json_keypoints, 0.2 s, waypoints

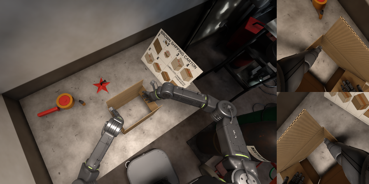R 578 -52 965, -4 91 -42, 37 -38 -85, 22, tips 46 87 62, 22 118 85, 4 125 89, -15 123 81, -33 103 72. L 559 51 966, 30 -85 -43, -21 -50 84, 25, tips 47 -87 63, 23 -120 81, 4 -129 84, -15 -121 82, -33 -103 71. Base. Camera 380 131 1821, 28 -22 -94, -42 -91 8
{"right": {"points": [582.9, -160.5, 1015.6, 570.7, -43.8, 982.8, 586.1, -59.6, 947.5], "thumb": [46.3, 87.4, 61.9], "index": [21.8, 118.1, 84.5], "middle": [4.1, 125.2, 89.2], "ring": [-15.3, 122.6, 81.1], "little": [-33.3, 102.8, 71.5]}, "left": {"points": [522.8, 152.6, 1017.1, 554.6, 39.3, 984.5, 564.0, 61.7, 946.8], "thumb": [46.7, -87.2, 62.6], "index": [22.6, -120.4, 81.3], "middle": [4.2, -129.1, 83.6], "ring": [-14.7, -121.4, 81.9], "little": [-33.3, -103.5, 71.3]}, "base": [0.0, 0.0, 0.000]}

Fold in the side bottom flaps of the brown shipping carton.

{"right": {"points": [584.6, -163.8, 1014.7, 572.4, -46.7, 983.0, 588.3, -63.0, 946.2], "index": [21.9, 118.7, 82.9], "middle": [4.1, 129.9, 83.6], "ring": [-16.2, 123.5, 80.1]}, "left": {"points": [522.1, 156.0, 1014.5, 554.2, 42.3, 983.1, 563.7, 65.5, 943.7], "thumb": [47.0, -87.7, 62.9], "index": [22.6, -119.9, 81.8], "middle": [0.7, -131.9, 81.2], "ring": [-15.1, -121.4, 81.6]}}
